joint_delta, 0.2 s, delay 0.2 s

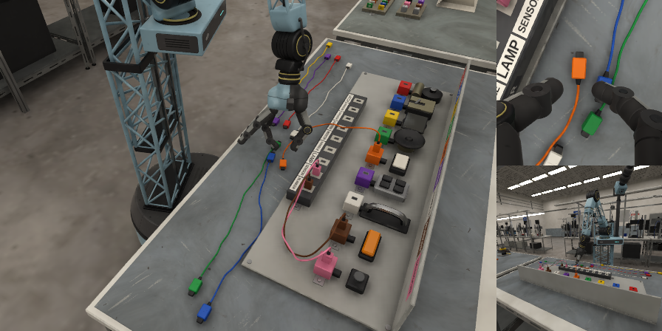R joints 32 35 -1 130 -86 17 -134, 478 -360 65, 3 -37 -93, -100 -9 0, 31, tips 0 -30 176, 30 123 158, 0 24 178, -30 121 161. Torso joints 633. Base. Camera 528 -1200 773, -13 71 -69, 98 18 0

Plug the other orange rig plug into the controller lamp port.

R497522484491421487575499t500502500i500501499m500502500r500505496 B500500500
